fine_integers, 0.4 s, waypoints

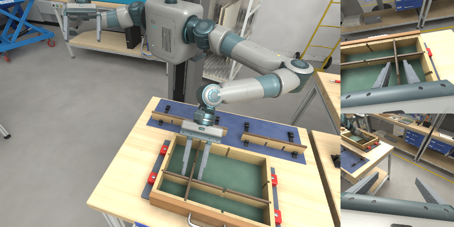R 491 -152 1150, 54 58 -61, 74 -67 2, 128. L 589 568 935, 59 26 -76, 40 -92 0, 42. Base. Camera 880 716 1495, -56 -47 -68, -66 75 2
49053,-15168,115022,-23188,-10530,-11607,12800,58877,56766,93468,-27618,-5801,-10127,4216,0,0,0

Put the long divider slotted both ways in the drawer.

49028,-15192,115017,-23177,-10527,-11625,12800,56039,54498,99272,-28528,-3474,-10468,4216,-22,-16,-3
